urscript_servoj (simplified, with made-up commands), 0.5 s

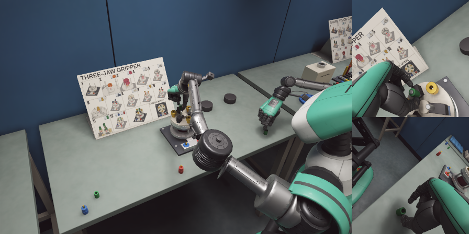R joints 107 99 -89 127 123 -73 -58, 361 -279 51, 0 0 -100, 13 99 0, 16, tips 15 25 124, 15 69 126, 6 44 74, -10 40 66, -21 39 60. L joints 120 13 -95 60 89 -63 29, 687 -20 158, -1 -3 -100, -93 37 0, 14, tips 15 -26 124, 15 -67 125, 6 -43 73, -10 -40 65, -21 -39 59. Torso joints 163. Base. Camera 107 734 840, 49 -61 -62, -77 -64 2
right: servoj([1.8667, 1.7233, -1.5528, 2.2166, 2.1509, -1.2708, -1.0130])
right: rq_move(212)
right: set_thumb([0.015, 0.025, 0.124])
right: set_index([0.015, 0.069, 0.126])
right: set_middle([0.006, 0.044, 0.074])
right: set_ring([-0.010, 0.040, 0.066])
right: set_little([-0.021, 0.039, 0.060])
left: servoj([2.0967, 0.2205, -1.6607, 1.0391, 1.5618, -1.1027, 0.5057])
left: rq_move(219)
left: set_thumb([0.015, -0.026, 0.124])
left: set_index([0.015, -0.067, 0.125])
left: set_middle([0.006, -0.043, 0.073])
left: set_ring([-0.010, -0.040, 0.065])
left: set_little([-0.021, -0.039, 0.059])
set_torso([0.163])
set_base([0.000, 0.000, 0.0000])

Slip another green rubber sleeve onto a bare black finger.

right: servoj([1.8670, 1.7219, -1.5522, 2.2180, 2.1498, -1.2704, -1.0099])
right: rq_move(213)
right: set_thumb([0.015, 0.026, 0.124])
right: set_index([0.014, 0.069, 0.126])
right: set_middle([0.006, 0.043, 0.073])
right: set_ring([-0.010, 0.040, 0.065])
right: set_little([-0.021, 0.039, 0.059])
left: servoj([2.1258, 0.2466, -1.6239, 1.0258, 1.5822, -1.1529, 0.4601])
left: rq_move(214)
left: set_thumb([0.015, -0.025, 0.124])
left: set_index([0.015, -0.068, 0.125])
left: set_middle([0.006, -0.043, 0.074])
left: set_ring([-0.010, -0.040, 0.066])
